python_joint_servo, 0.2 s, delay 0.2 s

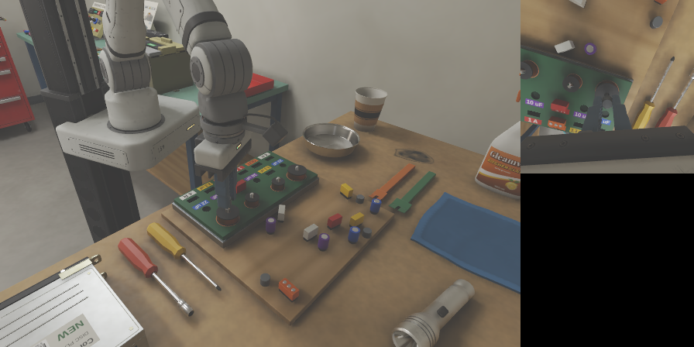R joints 33 30 97 0 53 -35, 521 -305 85, 0 0 -100, 2 -100 0, 15. Torso joints 500. Camera 743 -713 443, -30 77 -55, 92 38 2
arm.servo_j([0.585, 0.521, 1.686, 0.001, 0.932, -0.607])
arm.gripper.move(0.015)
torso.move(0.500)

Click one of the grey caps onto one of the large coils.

arm.servo_j([0.584, 0.539, 1.692, 0.001, 0.908, -0.607])
arm.gripper.move(0.000)
